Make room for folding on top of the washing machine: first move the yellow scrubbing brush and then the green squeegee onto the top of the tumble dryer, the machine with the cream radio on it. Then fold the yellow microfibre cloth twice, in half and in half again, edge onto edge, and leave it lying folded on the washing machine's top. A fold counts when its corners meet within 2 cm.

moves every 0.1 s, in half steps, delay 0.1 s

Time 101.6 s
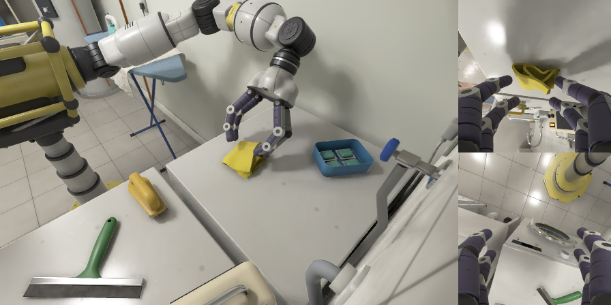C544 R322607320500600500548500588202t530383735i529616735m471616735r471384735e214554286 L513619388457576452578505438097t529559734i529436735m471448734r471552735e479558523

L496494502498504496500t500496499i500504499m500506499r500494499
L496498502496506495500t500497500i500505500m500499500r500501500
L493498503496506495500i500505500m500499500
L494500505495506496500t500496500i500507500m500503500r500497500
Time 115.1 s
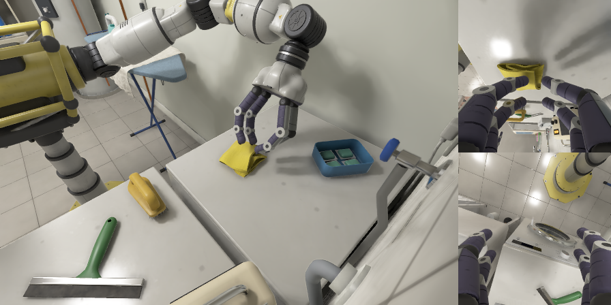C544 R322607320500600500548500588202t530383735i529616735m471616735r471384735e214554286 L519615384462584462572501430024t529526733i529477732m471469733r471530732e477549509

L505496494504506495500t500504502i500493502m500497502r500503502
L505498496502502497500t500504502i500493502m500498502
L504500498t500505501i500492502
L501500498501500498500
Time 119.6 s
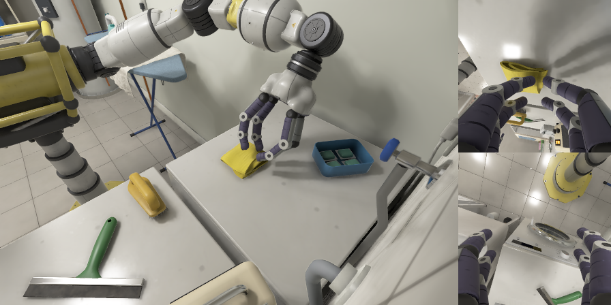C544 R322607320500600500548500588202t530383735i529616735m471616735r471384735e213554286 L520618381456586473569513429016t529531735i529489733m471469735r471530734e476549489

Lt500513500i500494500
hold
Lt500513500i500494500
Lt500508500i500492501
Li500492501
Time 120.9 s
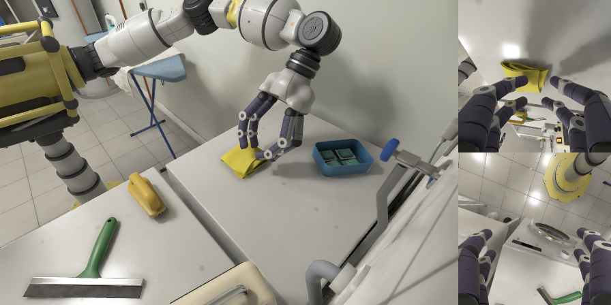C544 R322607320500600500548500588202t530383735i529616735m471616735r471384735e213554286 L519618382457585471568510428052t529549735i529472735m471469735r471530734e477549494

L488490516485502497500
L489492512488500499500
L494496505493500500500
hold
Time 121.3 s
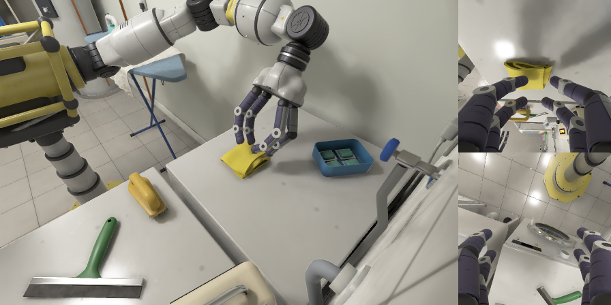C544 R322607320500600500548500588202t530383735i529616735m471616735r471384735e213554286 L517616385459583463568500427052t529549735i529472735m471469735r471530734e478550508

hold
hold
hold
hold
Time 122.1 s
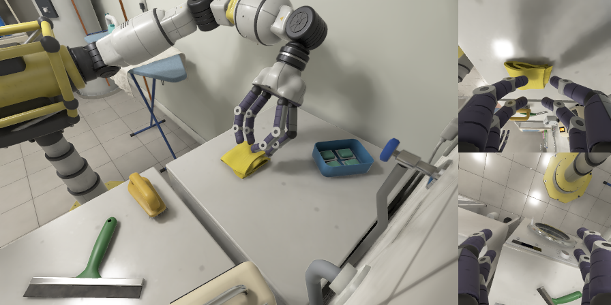C544 R322607320500600500548500588202t530383735i529616735m471616735r471384735e213554286 L517616385459583462568500426052t529549735i529472735m471469735r471530734e478551509

L500510500502502501500
L500520500503504502500
L500526500503504502500
L499526502503502502500
L499524502503502502500
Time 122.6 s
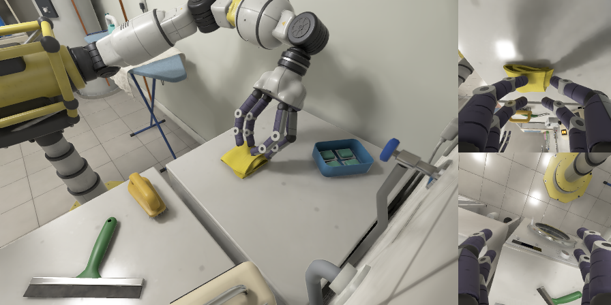C544 R322607320500600500548500588202t530383735i529616735m471616735r471384735e214554286 L517619385457583464566502425052t529549735i529472735m471469735r471530734e478552507

L500522500503504502500
hold
L500506500
L502504501
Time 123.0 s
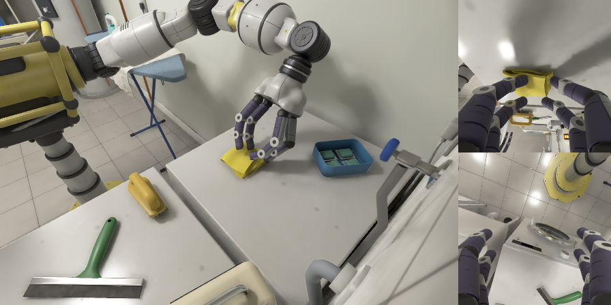C544 R322607320500600500548500588202t530383735i529616735m471616735r471384735e214554286 L516623385455583467564505424051t529549735i529472734m471469735r471530734e479553504

hold
Lt500490499
hold
hold
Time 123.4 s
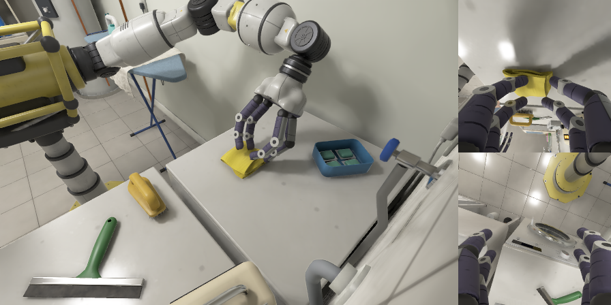C544 R322607320500600500548500588202t530383735i529616735m471616735r471384735e214554286 L517623385455583467564505424047t529544735i529472734m471469735r471530734e479553503

Lt500497500
hold
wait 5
Lt500497500
hold
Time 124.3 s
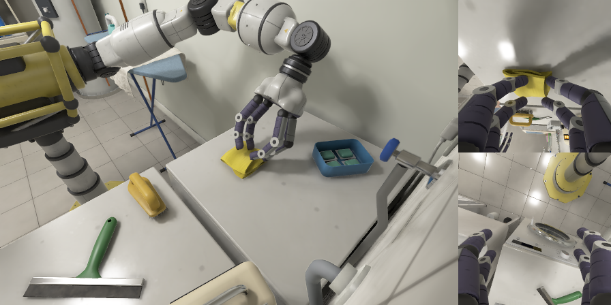C544 R322607320500600500548500588202t530383735i529616735m471616735r471384735e214554286 L517623385455583467564505424042t529539734i529472734m471469735r471530734e479553503

hold
hold
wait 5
L498496503
L495490506
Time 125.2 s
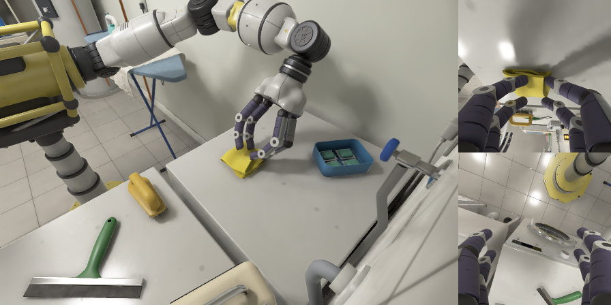C544 R322607320500600500548500588202t530383735i529616735m471616735r471384735e214554286 L516623385455583467564505424040t529537734i529472734m471469735r471530734e479553503

L493486510
L492486511
hold
hold
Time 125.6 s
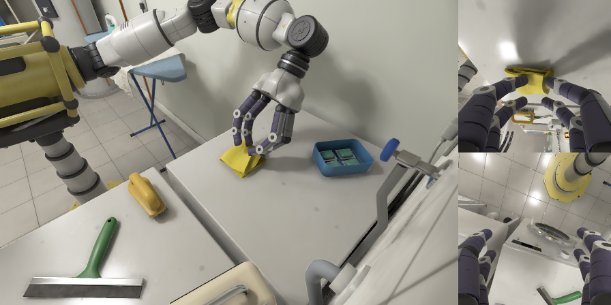C544 R322607320500600500548500588202t530383735i529616735m471616735r471384735e213554286 L515620387455583466565504424039t529537734i529472735m471469735r471530734e478552507

hold
hold
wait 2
L498500499
L498498499
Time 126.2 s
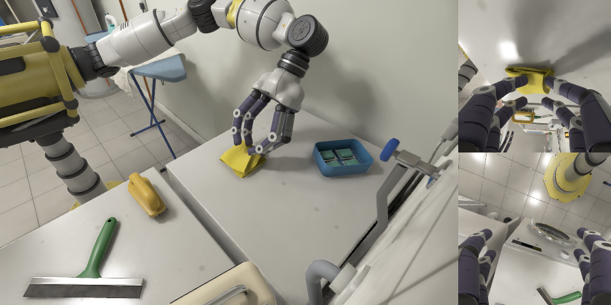C544 R322607320500600500548500588202t530383735i529616735m471616735r471384735e213554286 L515620387455583467564504424039t529537734i529472735m471469735r471530734e478552507

hold
hold
hold
L505488494
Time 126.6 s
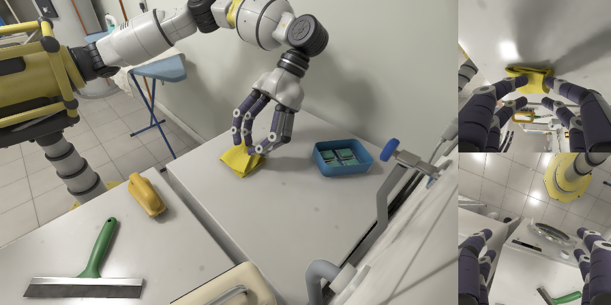C544 R322607320500600500548500588202t530383735i529616735m471616735r471384735e214554286 L515620387455583467564504424039t529537734i529472735m471469735r471530734e478552507

L510476490502498501500
L511476491505492504500
L514486498510484507500
L513494502513476509500
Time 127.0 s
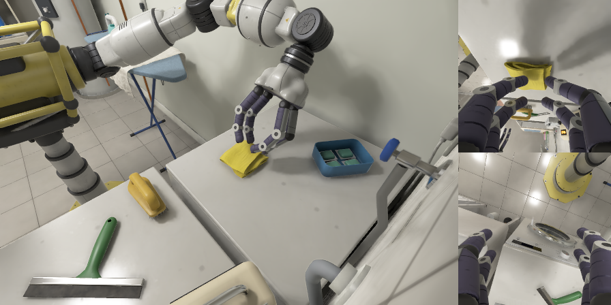C544 R322607320500600500548500588202t530383735i529616735m471616735r471384735e214554286 L517616386455583467568508427039t529536734i529472735m471469735r471530734e478550503

L513498502516472512500
L513500502516470512500
L516502502518470513500e499504487
L515500503518470513500e502504484
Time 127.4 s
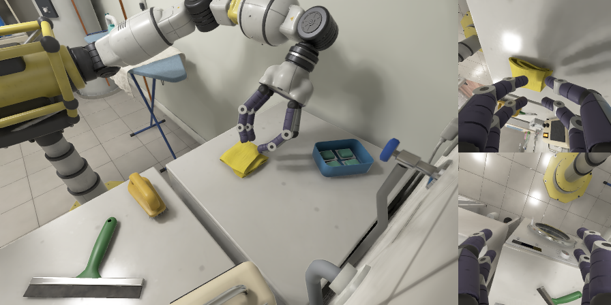C544 R322607320500600500548500588202t530383735i529616735m471616735r471384735e214554286 L520615386454582467580522445039t529536734i529472735m471469735r471530734e477549500

L516502502518470513500e496498485
L514500501516472512500
L515502503516472512500
L513502502515474511500
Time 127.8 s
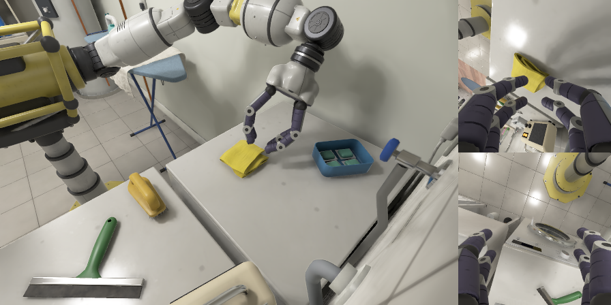C544 R322607320500600500548500588202t530383735i529616735m471616735r471384735e214554286 L523615387453582467587537469039t529536734i529472735m471469735r471530734e477549496

L513502502515474511500
L509500501511480508500
L508500503508486506500
L504500501503492502500
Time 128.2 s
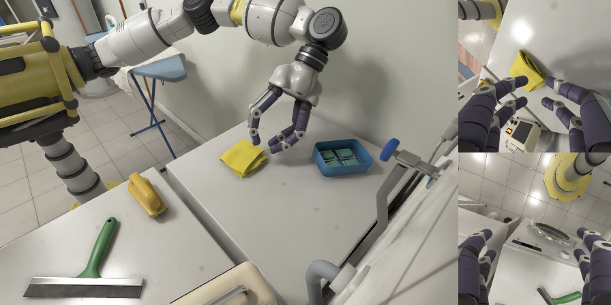C544 R322607320500600500548500588202t530383735i529616735m471616735r471384735e214554286 L526615387453582467588546489039t529536734i529472735m471469735r471530734e477549493

L503500500502496501500
hold
hold
L498508499t500495500i500501500m500504500r500496501
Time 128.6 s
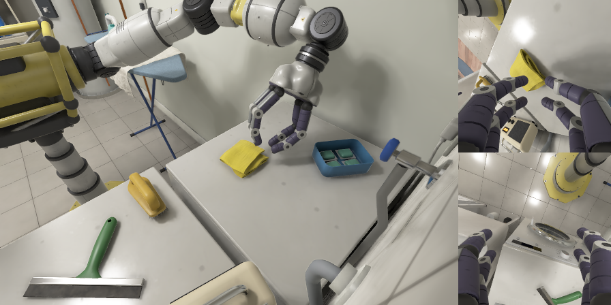C544 R322607320500600500548500588202t530383735i529616735m471616735r471384735e214554286 L526615387453582466588547492039t529536734i529472735m471469735r471530734e477549493

L498516499
L498520499t500495500
L498518499t500495500i500501500
L498516499t500495500
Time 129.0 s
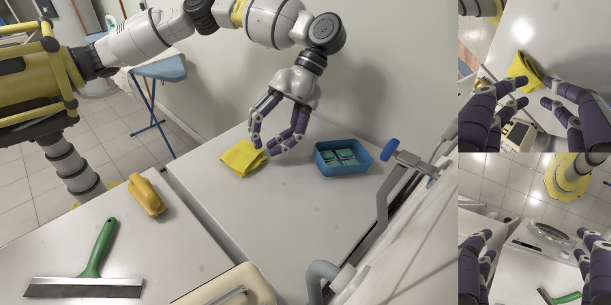C544 R322607320500600500548500588202t530383735i529616735m471616735r471384735e213554286 L526619387453582467588547492033t529531734i529473735m471473735r471527735e477549493

L500518500t500498499i500505498m500504498r500496498
L500518500t500499500i500501500m500500499r500500499
L500514500i500499500m500499500r500501500
L498508499i500498501m500498501
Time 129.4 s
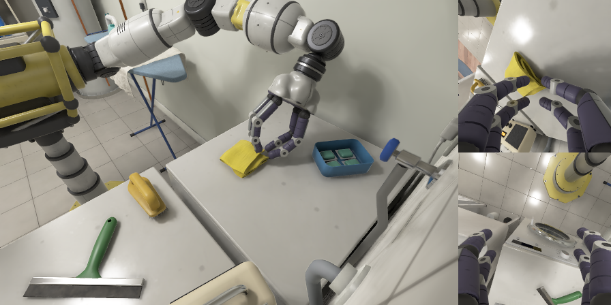C544 R322607320500600500548500588202t530383735i529616735m471616735r471384735e213554286 L526623387453582467588547491027t529528734i529475734m471475734r471525734e477550494

hold
hold
hold
L496504495
L490506490
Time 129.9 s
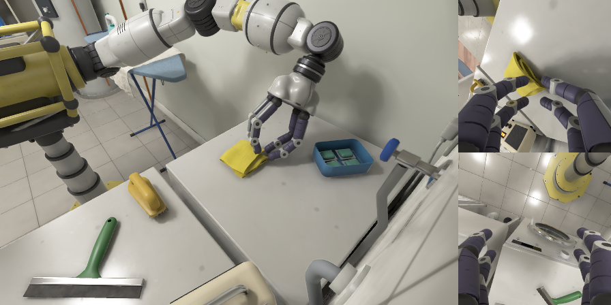C544 R322607320500600500548500588202t530383735i529616735m471616735r471384735e213554286 L526623387453582466588547492029t529527734i529473735m471473735r471527735e478551494

L488506489
L491504491
L490502493
L489500495
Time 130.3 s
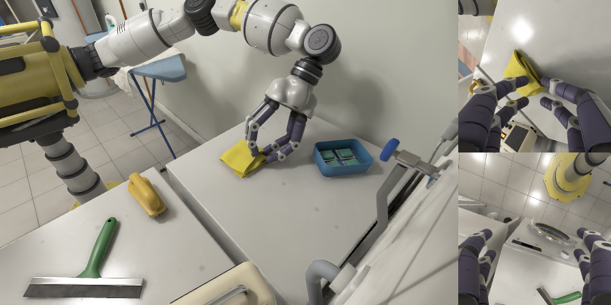C544 R322607320500600500548500588202t530383735i529616735m471616735r471384735e214554286 L523624384453582467588547492028t529526734i529473735m471473735r471527735e477550494

L489494495t500501501
L489486495
L489482495
L489484495
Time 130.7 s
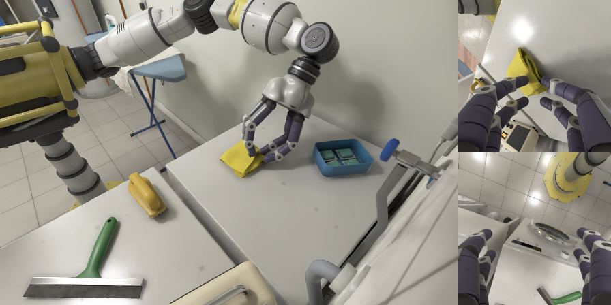C544 R322607320500600500548500588202t530383735i529616735m471616735r471384735e213554286 L521622383453582467588547492029t529527735i529473735m471473735r471527735e477549495

L494490495
hold
hold
hold
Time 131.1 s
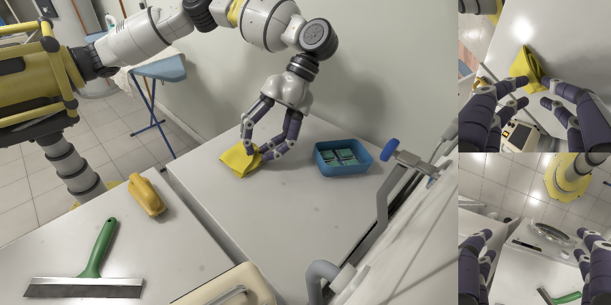C544 R322607320500600500548500588202t530383735i529616735m471616735r471384735e214554286 L520620382453582467588547492029t529527735i529473735m471473735r471527735e476547495

L498494503
L494488505
L490484503e499496512
L490486503e500498510
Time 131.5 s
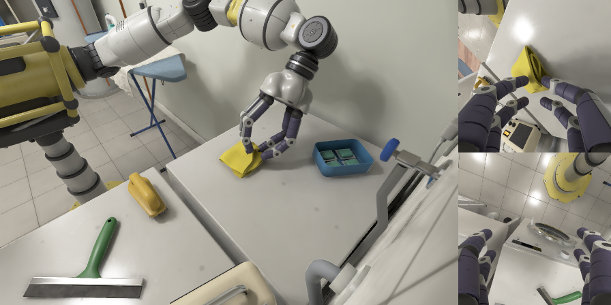C544 R322607320500600500548500588202t530383735i529616735m471616735r471384735e213554286 L519619383453582466588547492029t529527735i529473735m471473735r471527735e476547496

L493492503e500498507
L497496500
hold
hold
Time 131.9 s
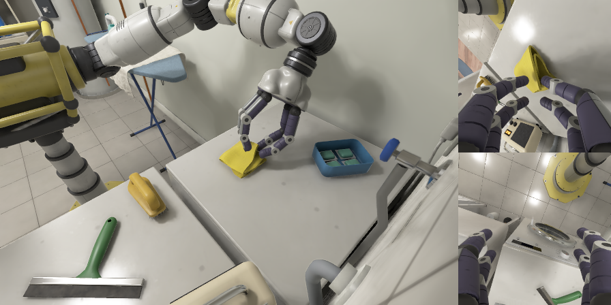C544 R322607320500600500548500588202t530383735i529616735m471616735r471384735e213554286 L518617383453582466588547492029t529527735i529473735m471473735r471527735e476546498

hold
L503502500t500494500i500505500m500505500r500495500
L508504499
L508506499t500494500i500505500m500505500r500495500
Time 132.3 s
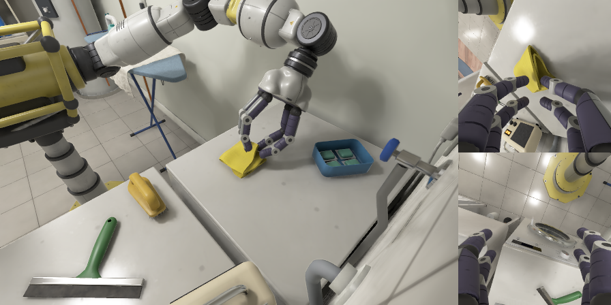C544 R322607320500600500548500588202t530383735i529616735m471616735r471384735e214554286 L518617383453582466588547492024t529524735i529475735m471475735r471525735e476547497

L506504499t500494500i500505500m500505500r500495500
L506502499t500494500i500505500m500505500r500495500
L506502499t500494500i500505500m500505500r500495500
L504504501t500494500i500505500m500505500r500495500
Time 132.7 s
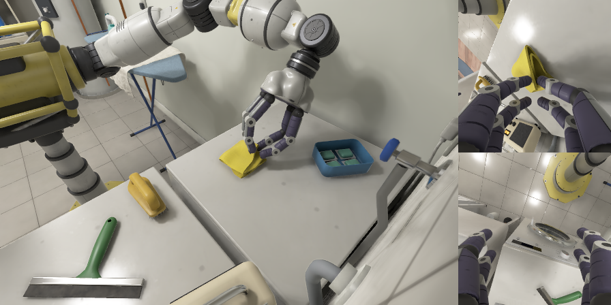C544 R322607320500600500548500588202t530383735i529616735m471616735r471384735e214554286 L520618383453582466588547491010t529517735i529481735m471481735r471519735e476547495

L503502500t500494500i500505500m500505500r500495500
Lt500494500i500505500m500505500r500495500
Lt500493500i500506500m500505500r500495500
L502500501t500493499i500507499m500505500r500495500
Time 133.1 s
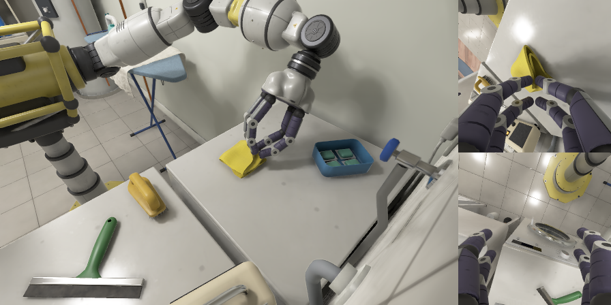C544 R322607320500600500548500588202t530383735i529616735m471616735r471384735e214554286 L520618383453582467588547491003t529512736i529484736m471487735r471513735e476548495

Lt500497499i500503499m500506500r500495500
Lt500498498i500503498m500506500r500494500
Lt500490496i500511496m500507497r500493497
Lt500482492i500523490m500519490r500481490
Lt500474488i500535484m500530483r500469483
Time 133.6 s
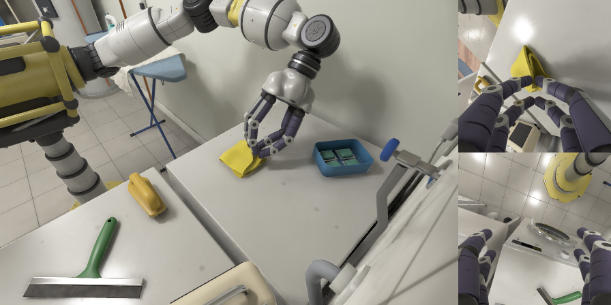C544 R322607320500600500548500588202t530383735i529616735m471616735r471384735e213554286 L520618383453582466588547491002t529512736i529484736m471489736r471511736e477548495

Lt500471485i500539480m500534481r500466481
Lt500472486
hold
hold
L504500501
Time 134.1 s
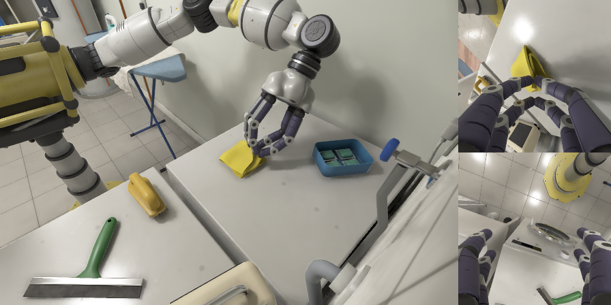C544 R322607320500600500548500588202t530383735i529616735m471616735r471384735e213554286 L520619383453582466588547492000t529510736i529484736m471491735r471510735e476548495

L510498503
L512498504
L512498504
L509500504
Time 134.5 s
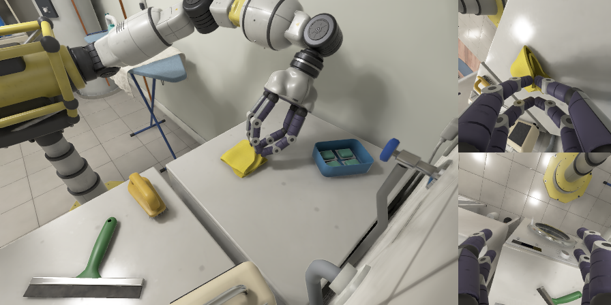C544 R322607320500600500548500588202t530383735i529616735m471616735r471384735e214554286 L523618384453582466588547492000t529510736i529484736m471491735r471510735e477548494

L509498504
L506498502
hold
hold
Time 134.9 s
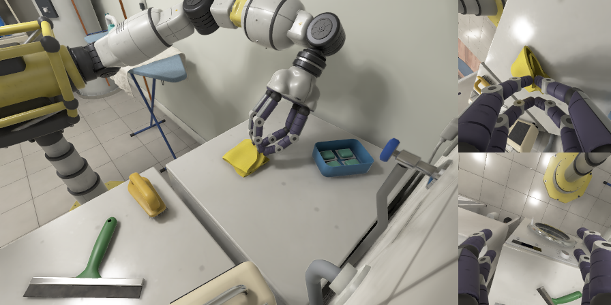C544 R322607320500600500548500588202t530383735i529616735m471616735r471384735e214554286 L524618384453582466588547491000t529510736i529484736m471491735r471510735e477549492

hold
hold
L504502498
L506506495
L506510492
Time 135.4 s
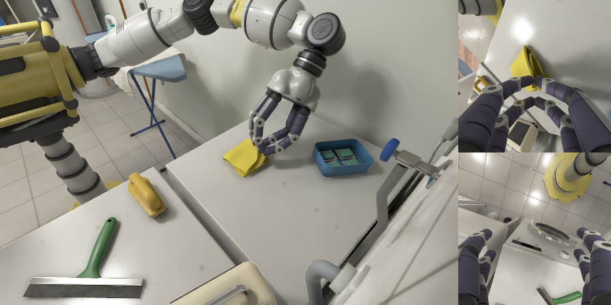C544 R322607320500600500548500588202t530383735i529616735m471616735r471384735e214554286 L525618384453582466588547492000t529510736i529484736m471491735r471510735e477549492

L504512491
L506512492
L505510494
L505508494
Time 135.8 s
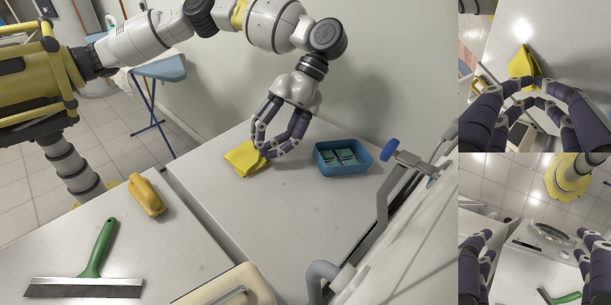C544 R322607320500600500548500588202t530383735i529616735m471616735r471384735e214554286 L526620382453582467588547491000t529510736i529484736m471491735r471510735e477550489

L504508495
L504506495
L502504497
hold
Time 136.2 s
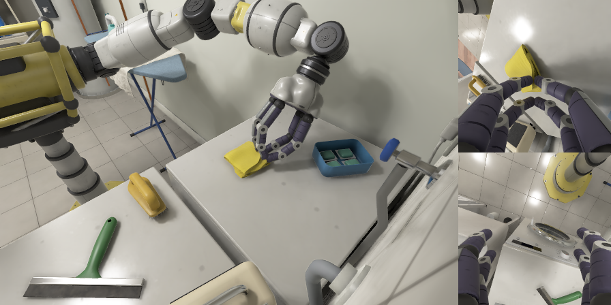C544 R322607320500600500548500588202t530383735i529616735m471616735r471384735e214554286 L527622381453582467588547491000t529510736i529484736m471491735r471510735e477552487

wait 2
Lm500499498r500501498
Lm500494500r500506500
hold
Lm500494500r500506500
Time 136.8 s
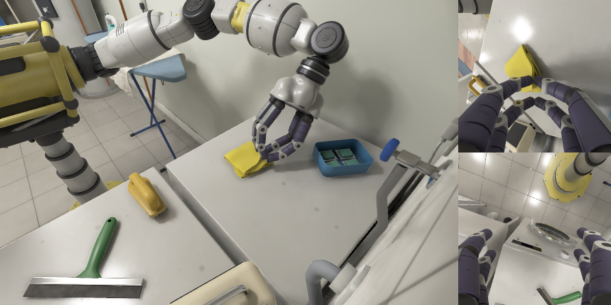C544 R322607320500600500548500588202t530383735i529616735m471616735r471384735e213554286 L527622381453582467588547491000t529510736i529484736m471489734r471512734e477552486

Lm500494499r500506499
Lm500494499r500506499
Lm500494499r500506499
Lm500493500r500507500
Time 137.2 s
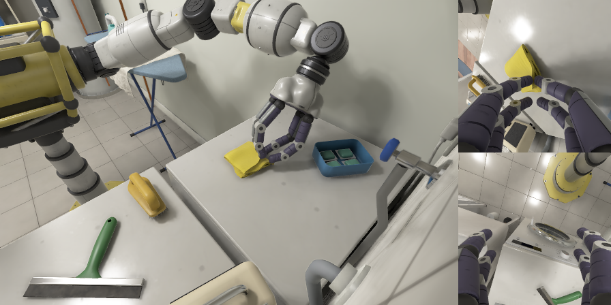C544 R322607320500600500548500588202t530383735i529616735m471616735r471384735e213554286 L527622381453582467588547492000t529510736i529484736m471482733r471519733e477552486

Lm500492501r500508501
Lm500491501r500509501
Lm500491501r500509501
Lm500491501r500509501
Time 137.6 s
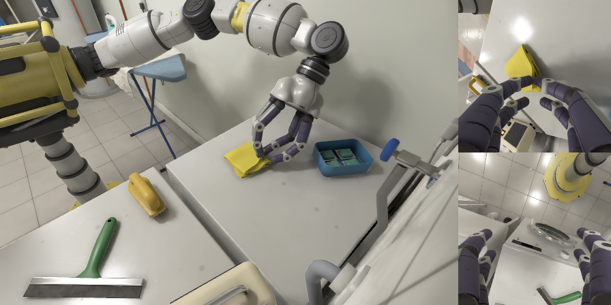C544 R322607320500600500548500588202t530383735i529616735m471616735r471384735e213554286 L527622381453582467588547492000t529510736i529484736m471473734r471527734e477552486

L500500500503502500500m500491501r500509501
L498500496509510494500m500491501r500509501
L493502493515520489500m500491500r500506500
L490502490519524487500m500491500
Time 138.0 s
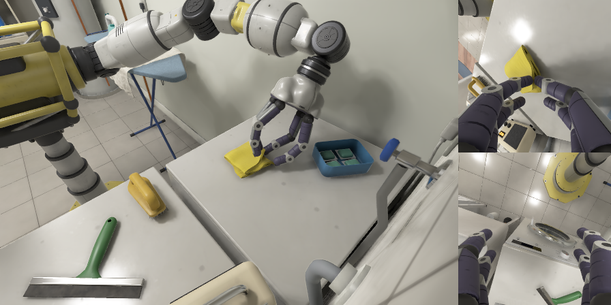C544 R322607321500600500548500588202t530383735i529616735m471616735r471384735e214554286 L527622381453583470588546490000t529510736i529484736m471463735r471538735e476551483

L490502490519524487500m500491500
L491504491521524485500m500491500
L491504491521524485500m500491500
L489504492521522485500m500491500
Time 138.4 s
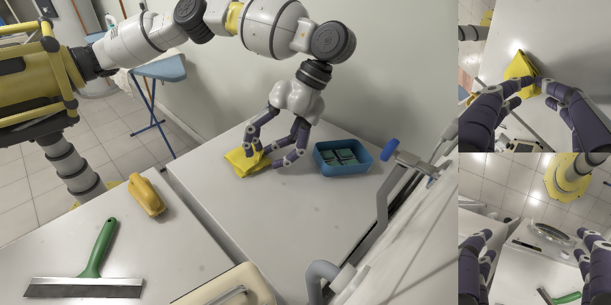C544 R322607320500600500548500588202t530383735i529616735m471616735r471384735e214554286 L525623380459590489590539480000t529510736i529484736m471452735r471541735e472549468

L489506492522522484500
L489506495520522482500e482492460
L490506493517520483500e492502480
L496506499510512490500e499502492
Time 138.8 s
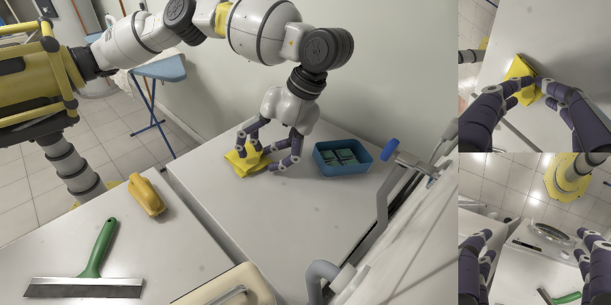C544 R322607320500600500548500588202t530383735i529616735m471616735r471384735e214554287 L523624379469595509590532470000t529510736i529484736m471444735r471541735e467547457

L498502499505504496500
L500498500
hold
hold
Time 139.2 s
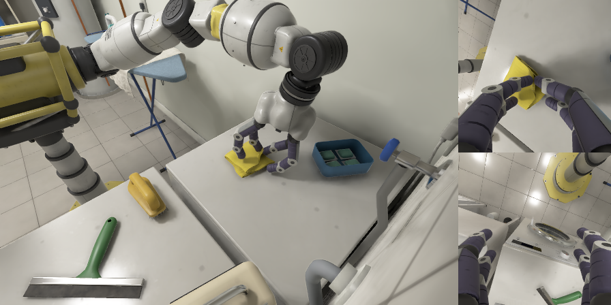C544 R322607320500600500548500588202t530383735i529616735m471616735r471384735e214554286 L523624380475596515590529467000t529510736i529484736m471443735r471541735e466548455

L497504498507504497500e505522489
L497506498514506495500e510546480
L497510498516506495500e503546475
L496508502514504495500e504536481
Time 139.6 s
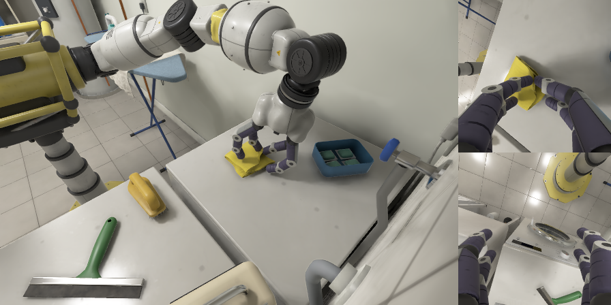C544 R322607320500600500548500588202t530383735i529616735m471616735r471384735e213554286 L523625379477595520590529466000t529510736i529484736m471443735r471541735e467552453

hold
L499502502
hold
hold
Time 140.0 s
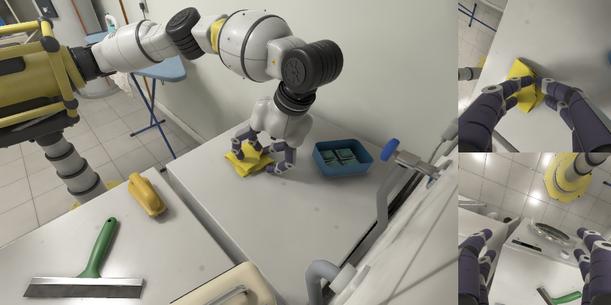C544 R322607320500600500548500588202t530383735i529616735m471616735r471384735e214554286 L522625380480594526590528466000t529510736i529484736m471443735r471541735e468556451

L500502500
Lr500501500
Lr500494502
hold
hold
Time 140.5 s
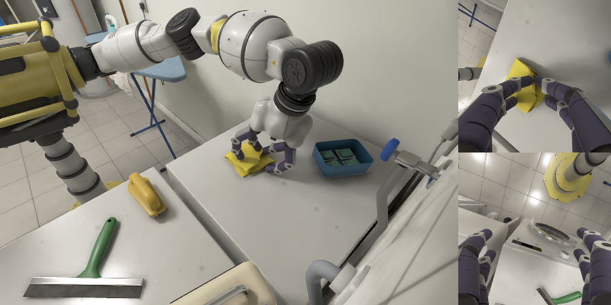C544 R322607320500600500548500588202t530383735i529616735m471616735r471384735e213554286 L522625380480594526590528466000t529510736i529484736m471443735r471539735e468556451

hold
L500502500
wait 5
Lr500492500
hold
hold
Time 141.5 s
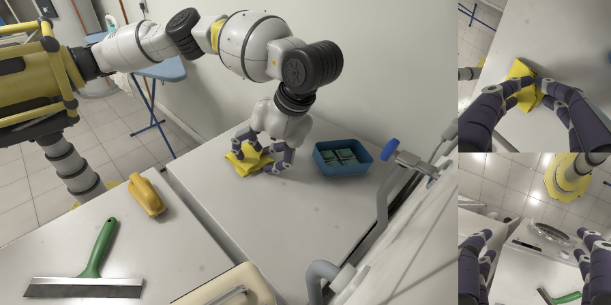C544 R322607320500600500548500588202t530383735i529616735m471616735r471384735e213554286 L522626380480594526590528466000t529510736i529484736m471443735r471532736e468556451

hold
hold
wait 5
Lr500490498
Lr500491498
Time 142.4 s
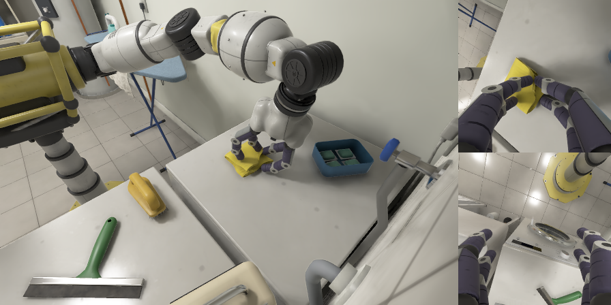C544 R322607320500600500548500588202t530383735i529616735m471616735r471384735e214554286 L522626380480594526590529466000t529510736i529484736m471443735r471528736e468557451

Lr500493499
Lr500498499
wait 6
L502500501498500499500t500499495i500505495m500529500r500503500
L503498500496498499500t500523498i500485498r500508500
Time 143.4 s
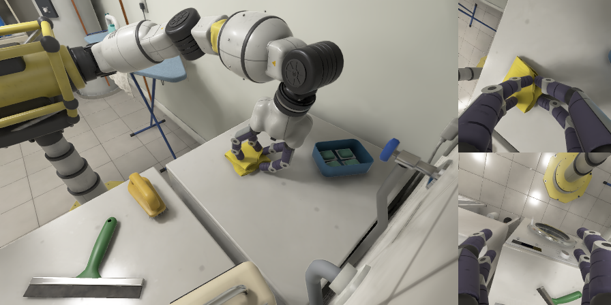C544 R322607320500600500548500588202t530383735i529616735m471616735r471384735e213554286 L522626380480594526590529466000t529510736i529484736m471444735r471521735e468557451

L503496500490498500500t500526497i500483498r500509500e508484530
L502498501487500501500t500523499i500482500r500505500
L503494502483500500500t500503501i500495501m500504499r500501500e511470560
L504496501478500499500t500494500i500507499m500507497r500492497
